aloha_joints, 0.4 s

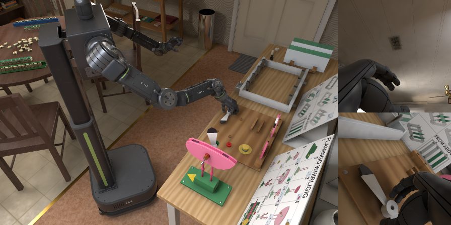R joints 39 15 -35 54 0 -62 61, 646 -244 23, 0 0 -100, 84 -54 0, 36, tips 13 15 104, 20 64 105, 5 64 105, -8 34 55, -18 33 50. L joints 36 46 -70 68 32 73 63, 519 183 221, 22 -97 0, -44 -10 -89, 36, tips 13 -15 105, 20 -64 106, 5 -64 106, -8 -34 55, -18 -33 50. Torso joints 827. Base. Camera 62 -1070 981, 21 69 -70, 94 -33 -4
[0.633, 0.811, -1.229, 1.179, 0.566, 1.279, 1.107, 0.45, 0.013, -0.015, 0.105, 0.020, -0.064, 0.106, 0.005, -0.064, 0.106, -0.008, -0.034, 0.055, -0.018, -0.033, 0.050, 0.676, 0.262, -0.609, 0.948, -0.001, -1.074, 1.057, 0.45, 0.013, 0.015, 0.104, 0.020, 0.064, 0.105, 0.005, 0.064, 0.105, -0.008, 0.034, 0.055, -0.018, 0.033, 0.050, 0.827, 0.000, 0.000, 0.000]

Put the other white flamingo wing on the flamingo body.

[0.633, 0.810, -1.229, 1.179, 0.566, 1.279, 1.107, 0.45, 0.014, -0.015, 0.105, 0.020, -0.063, 0.105, 0.005, -0.064, 0.106, -0.008, -0.034, 0.055, -0.017, -0.033, 0.049, 0.676, 0.262, -0.609, 0.946, -0.001, -1.071, 1.058, 0.33, 0.013, 0.020, 0.104, 0.020, 0.059, 0.105, 0.005, 0.058, 0.105, -0.008, 0.034, 0.055, -0.017, 0.033, 0.049, 0.827, 0.000, 0.000, 0.000]
